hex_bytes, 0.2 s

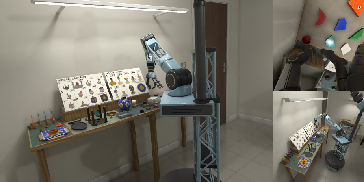R 137 383 2013, -4 100 -1, 82 2 -57, 11, tips 0 -18 176, 30 123 158, 0 16 178, -30 123 158. Base. Camera 502, -2 20 98, 100 9 0

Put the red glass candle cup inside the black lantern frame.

83D7538617EA7BF833ECC800800800800800800800800800800800800800800800
